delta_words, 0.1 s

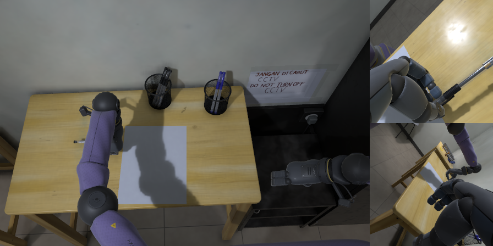R 283 896 320, -14 96 23, -99 -15 2, 60, tips 17 2 105, 26 78 107, 7 78 107. L -240 971 475, -1 93 37, -4 -37 93, 4, tips 15 -17 106, 26 -36 99, 7 -36 99. Camera 1012, -1 87 50, 100 1 0

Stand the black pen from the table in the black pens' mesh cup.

R right 0t500501500i500500500m500500500 L right 3 up 5 away 4 tipaway 1 ccw 1 tipright 2 close 4t501492499i500502499m500503498
